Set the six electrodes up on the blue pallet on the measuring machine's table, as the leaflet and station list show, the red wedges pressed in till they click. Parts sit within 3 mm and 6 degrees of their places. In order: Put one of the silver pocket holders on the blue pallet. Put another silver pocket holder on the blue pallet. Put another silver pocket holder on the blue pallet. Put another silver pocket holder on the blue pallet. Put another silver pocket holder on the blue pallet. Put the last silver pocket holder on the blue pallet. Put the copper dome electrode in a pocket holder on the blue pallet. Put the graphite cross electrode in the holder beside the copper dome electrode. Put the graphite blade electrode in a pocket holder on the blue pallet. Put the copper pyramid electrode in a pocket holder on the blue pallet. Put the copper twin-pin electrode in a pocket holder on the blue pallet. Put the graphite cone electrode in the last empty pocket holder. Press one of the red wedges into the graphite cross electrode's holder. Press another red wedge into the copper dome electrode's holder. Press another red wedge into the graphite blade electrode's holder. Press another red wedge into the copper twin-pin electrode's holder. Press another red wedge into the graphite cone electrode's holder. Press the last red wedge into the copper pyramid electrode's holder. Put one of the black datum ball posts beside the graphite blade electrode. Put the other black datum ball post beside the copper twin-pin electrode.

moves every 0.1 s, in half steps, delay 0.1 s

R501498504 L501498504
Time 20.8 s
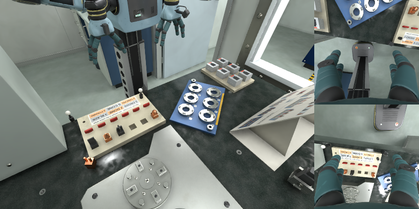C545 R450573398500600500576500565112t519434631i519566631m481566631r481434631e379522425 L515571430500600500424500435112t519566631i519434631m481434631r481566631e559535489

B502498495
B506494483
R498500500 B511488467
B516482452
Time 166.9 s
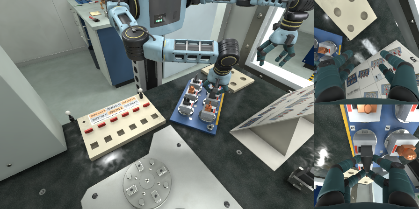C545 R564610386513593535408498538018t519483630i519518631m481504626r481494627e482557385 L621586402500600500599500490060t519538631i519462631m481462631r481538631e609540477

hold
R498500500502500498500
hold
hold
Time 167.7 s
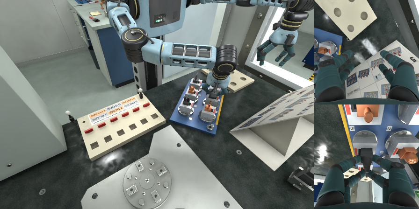C545 R563612385515591540408498538018t519483630i519518631m481504626r481494627e481559385 L621586402500600500599500490060t519538631i519462631m481462631r481538631e609540478

Rt500505499i500491497m500496498r500505498
Rt500499500i500501500m500501500r500499500
Rt500497500i500503500m500503500r500497500
Rt500495500i500505500m500505500r500495500
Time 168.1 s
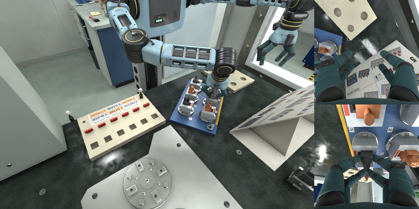C545 R564614385515591539408499538021t519481630i519519631m481506627r481492627e482560386 L621586402500600500599500490060t519538631i519462631m481462631r481538631e609540477

Rt500492500i500508500m500514502r500488502
Rt500490501i500508500m500515503r500487503
Rt500490501i500504500m500514503r500488503
Rt500492501m500509502r500492502
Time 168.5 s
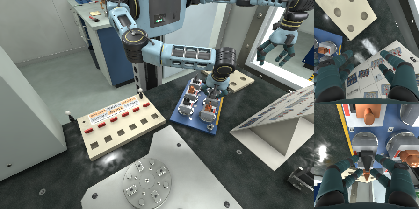C545 R564614385515591539408499538035t519475630i519526631m481518629r481481629e482560386 L621586402500600500599500490060t519538631i519462631m481462631r481538631e609540477

Rt500494501i500499500
Rt500503501m500503502r500497501
Rt500505500m500502501
Rt500505500
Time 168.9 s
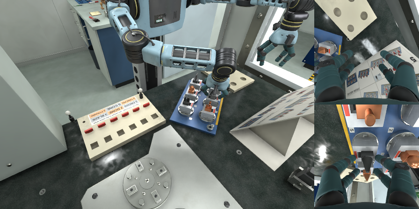C545 R564614385515591539408499538040t519470631i519526631m481525631r481475631e482560386 L621586402500600500599500490060t519538631i519462631m481462631r481538631e609540477

Rt500503500
hold
hold
R496462503
R494426501500502502500t500502500
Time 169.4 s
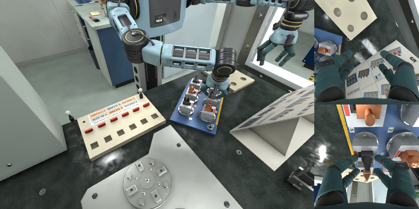C545 R564614385515591539408499538036t519473631i519526631m481526631r481475631e481560386 L621586402500600500599500490060t519538631i519462631m481462631r481538631e609540478

R482398499501510504500
R461398495499526506500t500500499
R416432484498556514500t500499500e405468468
R372476476498588523500t500499500e354480469
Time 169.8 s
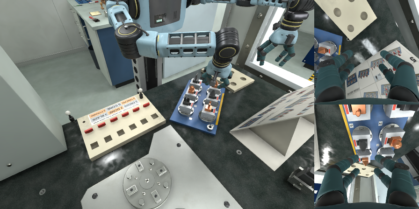C545 R560598385517591537412497547035t519475631i519526631m481526631r481475631e478554383 L621586402500600500599500490060t519538631i519462631m481462631r481538631e609540478

R340514469499610527500
R326536467499620529500
R322552468499624531500
R322564468500626533500m500501500r500499500
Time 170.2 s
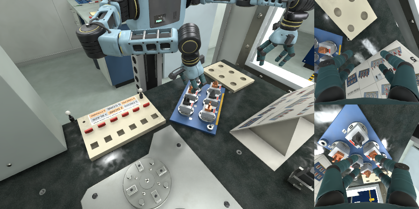C545 R533600378522595522461488591035t519474631i519526631m481526631r481475631e449551379 L621586402500600500599500490060t519538631i519462631m481462631r481538631e609541477

R324570468500626533500
R326572467500626533500
R328564467500624533500
R334554468497620531500
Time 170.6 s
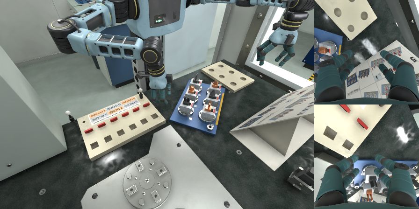C545 R502612372515599506537489592035t519474631i519526631m481526631r481474631e422550387 L621586402500600500599500490060t519538631i519462631m481462631r481538631e609541477

R364538475499598527500
R402526483498572521500
R444514492498542513500
R473506497
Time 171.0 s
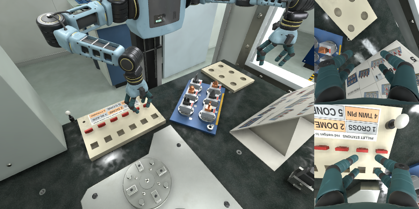C545 R479619367502600500582498558035t519474631i519526631m481526631r481474631e410548396 L621586402500600500599500490060t519538631i519462631m481462631r481538631e609541477

hold
R498500502500500502500
hold
R500498502
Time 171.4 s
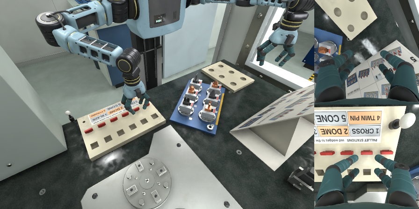C545 R477619367500600500584500554035t519474631i519526631m481526631r481474631e408548397 L621586402500600500599500490060t519538631i519462631m481462631r481538631e609541477

hold
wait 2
R499508504500502500500
R499518506
R499524506
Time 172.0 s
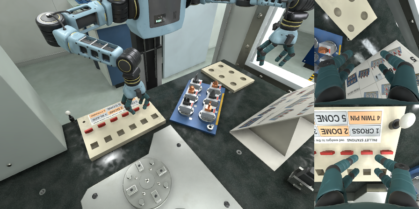C545 R477619367500600500584500553035t519474631i519526631m481526631r481474631e408548397 L621586402500600500599500490060t519538631i519462631m481462631r481538631e609541477

R499526504
R498524502
R500522502
R501514504
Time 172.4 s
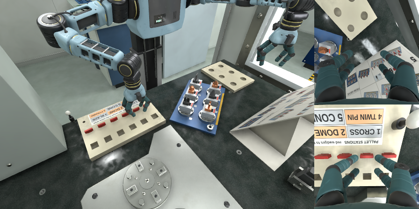C545 R477624367500600500585500553035t519474631i519526631m481526631r481474631e409549397 L621586402500600500599500490060t519538631i519462631m481462631r481538631e609541477

hold
hold
hold
R500498502t500505500i500495501m500494500r500505500
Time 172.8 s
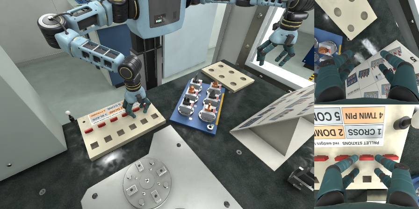C545 R477626367500600500585500553035t519474631i519526631m481526631r481474631e409550397 L621586402500600500599500490060t519538631i519462631m481462631r481538631e609541477

Ri500490501m500490500
Rt500505500i500496500m500495500r500505500
Rt500500499i500501500m500495500r500505500
Ri500501499m500496500r500505500
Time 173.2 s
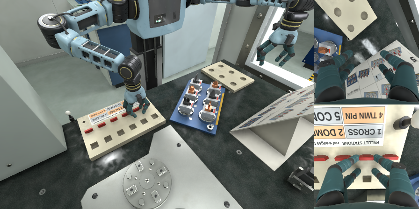C545 R477626367500600500585500553029t519477632i519523632m481520631r481479631e409550397 L621586402500600500599500490060t519538631i519462631m481462631r481538631e609541477

Rt500502500i500496499m500498500r500501500
Rt500510498i500483495m500488496r500511496
Rt500518494i500472489m500478489r500522490
Rt500523490i500467484m500472484r500528485
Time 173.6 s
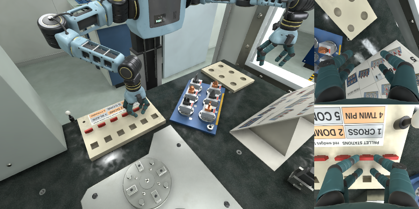C545 R477626367500600500585500553027t519478631i519522631m481513630r481486630e409550397 L621586402500600500599500490060t519538631i519462631m481462631r481538631e609541477

Rm500480488r500520488
R500492502t500522491i500466483m500484491r500517491
R500462502
R505424503
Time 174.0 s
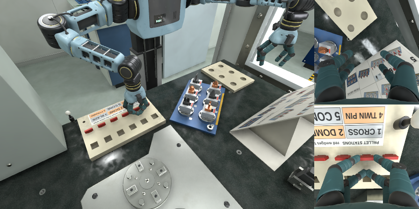C545 R477625367500600500585500553025t519480630i519521631m481505626r481494626e409550397 L621586402500600500599500490060t519538631i519462631m481462631r481538631e609541477

R529386503500492500500
R560368504500484500500e535486468
R606380502500470500500e580490437
R641408504500462502500e616496421
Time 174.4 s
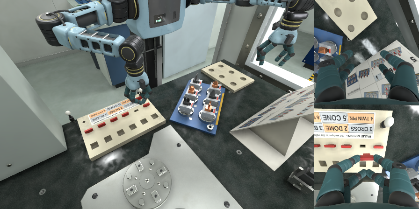C545 R484606367501600500582500558025t519480630i519521631m481505626r481494627e410547396 L621586402501600500599499490060t519538631i519462631m481462631r481538631e609541477

R665448504500454502500e646502420
R674476506500452500500e661506433
R674492506500452500500e664502451
R668498507500454498500
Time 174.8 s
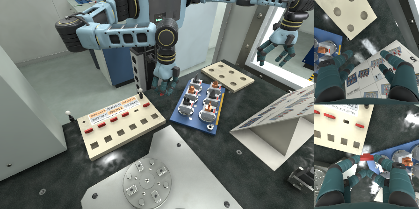C545 R512597367499600501563500578025t519480630i519521631m481505626r481494627e433547382 L621586401500600500599499490060t519538631i519462631m481462631r481538631e609540477

R649498506498458498500
R625496507498466498500
R580498504497478496500
R539504503497488496500
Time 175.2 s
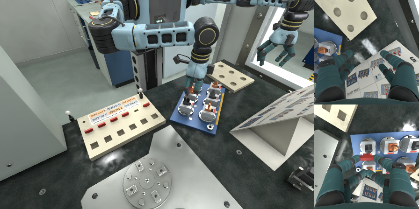C545 R537597368499600501543500590025t519480630i519521631m481505626r481494627e460547379 L621586402500600500599500490060t519538631i519462631m481462631r481538631e609541477

R510524500
R500548502
R498564500
R498564502
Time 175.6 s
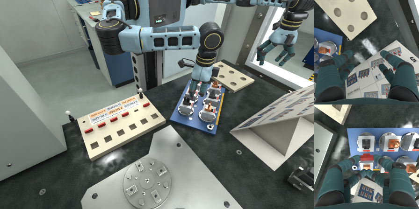C545 R540602368500600500540500592025t519480630i519521631m481505626r481494627e464548379 L621586402500600500599500490060t519538631i519462631m481462631r481538631e609541478

R498546502
R498522502
hold
hold
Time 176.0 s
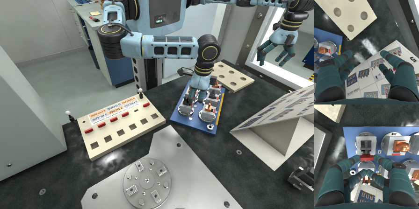C545 R541610368500600500540500592025t519480630i519521631m481505626r481494627e464552379 L621586402500600500599500490060t519538631i519462631m481462631r481538631e609541477

hold
R492500503500502500500
R487500504
R487500504500502500500
hold
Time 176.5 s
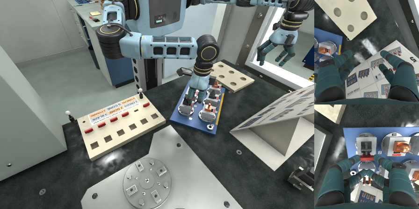C545 R540610368500600500540500591025t519480630i519521631m481505626r481494627e463552379 L621586402500600500599500490060t519538631i519462631m481462631r481538631e609541477

R496502503
R498508502
R498512502
R498512502
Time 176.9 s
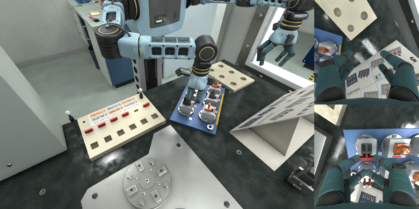C545 R539611368500600500541500591025t519480630i519521631m481505626r481494627e463553379 L621586402500600500599500490060t519538631i519462631m481462631r481538631e609541477

R498508502
hold
hold
hold
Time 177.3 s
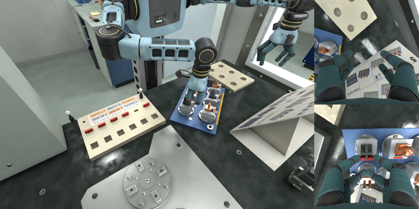C545 R539613368500600500541500591025t519480630i519521631m481505626r481494627e463553379 L621586402500600500599500490060t519538631i519462631m481462631r481538631e609541477

R498508502
R498518502
R498526502
R498524500
R498516500
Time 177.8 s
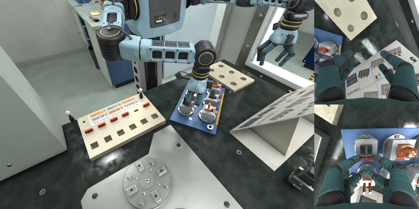C545 R539616368500600500541500591025t519480630i519521631m481505626r481494627e463555380 L621586402500600500599500490060t519538631i519462631m481462631r481538631e609541477

hold
hold
hold
R496504501
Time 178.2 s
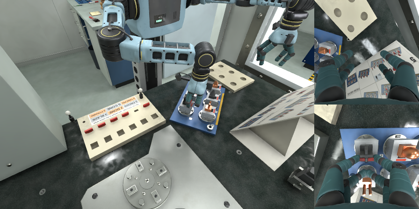C545 R539616368500600500541500591025t519480630i519521631m481505626r481494627e463555380 L621586402500600500599500490060t519538631i519462631m481462631r481538631e609541477

R496496503
R496494503
R498492502
R498492502
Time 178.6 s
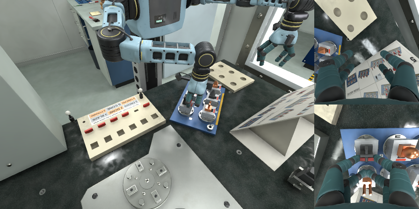C545 R539616368500600500541500591025t519480630i519521631m481505626r481494627e463555380 L621586402500600500599500490060t519538631i519462631m481462631r481538631e609541477

hold
hold
hold
R498496500
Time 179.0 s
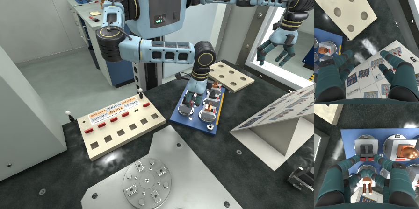C545 R539615369500600500541500591025t519480630i519521631m481505626r481494627e463554380 L621586402500600500599500490060t519538631i519462631m481462631r481538631e609541477

hold
hold
hold
R498500502
R498504502t500517494i500473489m500487493r500513493
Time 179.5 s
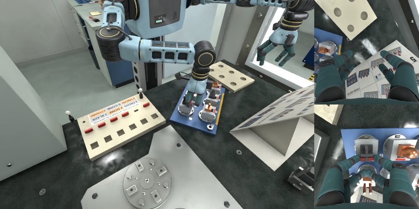C545 R539615368500600500541500591025t519480630i519521631m481505626r481494627e463554379 L621586402500600500599500490060t519538631i519462631m481462631r481538631e609541477

R498506502t500506498i500490497m500496498r500504498
Rt500499500i500501500m500501500r500499500
Rt500497500i500503500m500503500r500497500
Rt500496500i500505500m500505500r500495500
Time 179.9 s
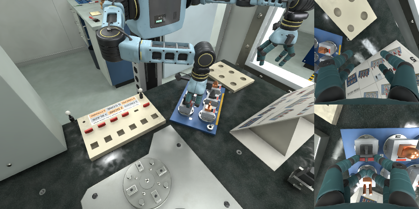C545 R539616368500600500541500591029t519478630i519523631m481506627r481493627e463555380 L621586402500600500599500490060t519538631i519462631m481462631r481538631e609541477

Rt500494500i500506499m500514502r500487502
Ri500503500m500515504r500485504
Rt500499501i500501500m500514504r500487504
Ri500499500r500492502
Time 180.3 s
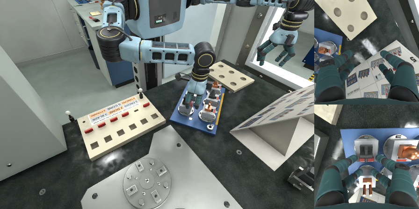C545 R539616368500600500541500591039t519472631i519528631m481519629r481481630e463555380 L621586402500600500599500490060t519538631i519462631m481462631r481538631e609541477

Rm500505501r500495501
Rt500501500
Rm500502500
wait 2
R498462502
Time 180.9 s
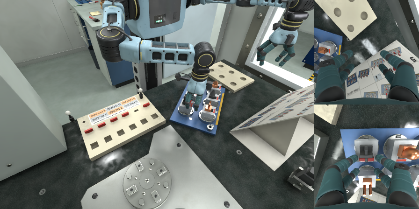C545 R539616368500600500541500591037t519474631i519527631m481526631r481474631e463555380 L621586402500600500599500490060t519538631i519462631m481462631r481538631e609541477

R496428503
R486412502500506500500
R467424506500512500500
R425452511500524502500
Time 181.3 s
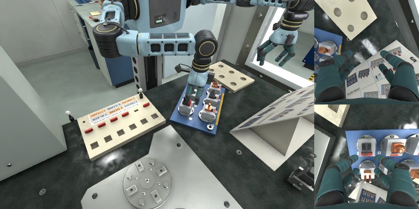C545 R537605369500600500542500591037t519474631i519527631m481526631r481474631e462551379 L621586402500600500599500490060t519538631i519462631m481462631r481538631e609541477

R385478516500536502500
R357510519502548500500
R343534521502552500500
R339566522502554502500
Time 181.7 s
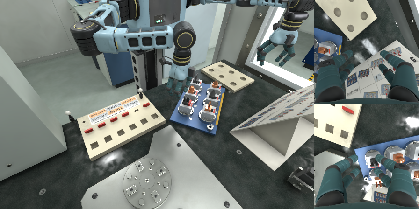C545 R515603371501600499565500576037t519474631i519527631m481526631r481474631e438550381 L621586402500600500599500490060t519538631i519462631m481462631r481538631e609541477

R346588523502552502500
R376586520502542502500
R411566515502530502500
R449538509502518502500
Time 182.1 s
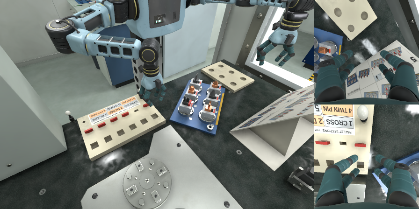C545 R493616374501600499581499558037t519474631i519527631m481526631r481474631e420551389 L621586402500600500599500490060t519538631i519462631m481462631r481538631e609541477

hold
R494504503500502502500
hold
hold
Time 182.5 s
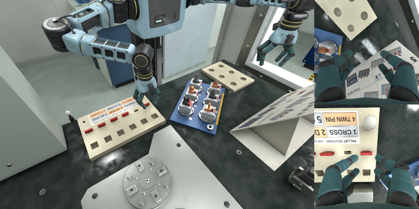C545 R489619375500600500584500554037t519474631i519527631m481526631r481474631e415551392 L621586402500600500599500490060t519538631i519462631m481462631r481538631e609541477

R498498502
hold
R498500502
R500512502
R500526502500502500500
R498536502
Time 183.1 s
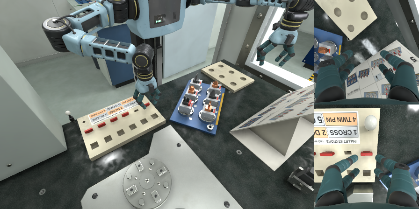C545 R489620375500600500584500554037t519474631i519527631m481526631r481474631e415551392 L621586402500600500599500490060t519538631i519462631m481462631r481538631e609541477

R498534502
R499524504e506502497
Re504498497
hold
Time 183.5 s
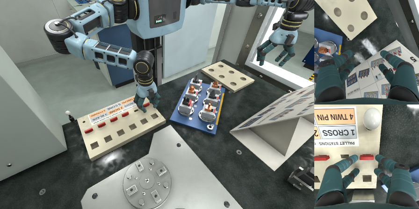C545 R488626375500600500585500553037t519474631i519527631m481526631r481474631e416552392 L621586402500600500599500490060t519538631i519462631m481462631r481538631e609541477

R500498502t500505500i500494500m500495500r500505500
Ri500489500m500490500
Rt500505500m500494500r500505500
Rt500501500i500501500m500496500r500505500
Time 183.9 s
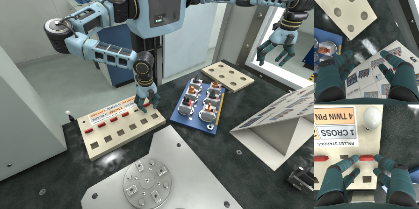C545 R489626375500600500585500553030t519477631i519523631m481522631r481477631e416552391 L621586402500600500599500490060t519538631i519462631m481462631r481538631e609540477

Ri500502499m500497500r500505500
Rt500506498i500491497m500495498r500506498
Rt500513495i500477492m500483493r500516493
Rt500520492i500467485m500474487r500525487
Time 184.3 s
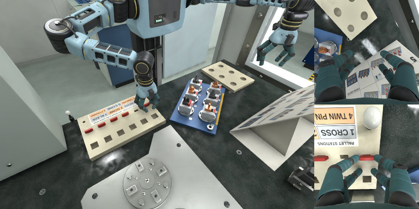C545 R489626375500600500585500553029t519478631i519523631m481517631r481483631e416552391 L621586402500600500599500490060t519538631i519462631m481462631r481538631e609540477

Rt500522491i500466483m500475487r500524487
Ri500466483m500484491r500516491
R500496502
R500480502
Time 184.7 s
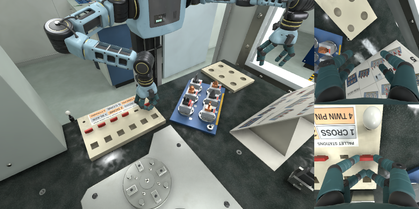C545 R489626375500600500585500553025t519479630i519521631m481504626r481494626e416552391 L621586402500600500599500490060t519538631i519462631m481462631r481538631e609540477

R500456502
R500424502
R507398505500498500500
R534382510500490500500
